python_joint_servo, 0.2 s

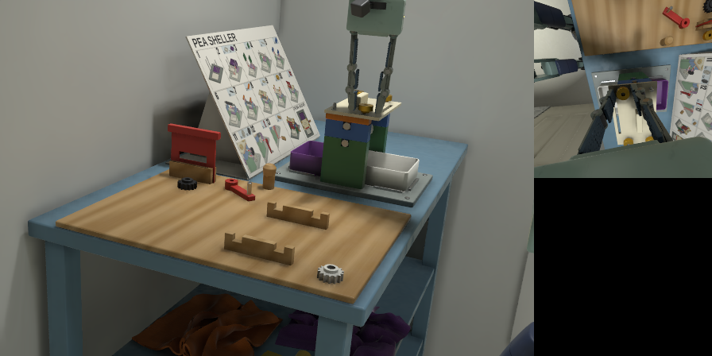R joints 42 14 21 114 -7 53 -117, 411 -169 1043, 0 -1 -100, 99 16 0, 36. Torso joints 391. Base. Camera 116 995 1262, 36 -88 -31, -91 -40 6
arm.servo_j([0.737, 0.248, 0.363, 1.989, -0.114, 0.919, -2.049])
arm.gripper.move(0.036)
torso.move(0.391)
base.move(0.000, 0.000, 0.000)

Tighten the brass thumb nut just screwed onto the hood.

arm.servo_j([0.797, 0.253, 0.432, 1.990, -0.134, 0.919, -2.493])
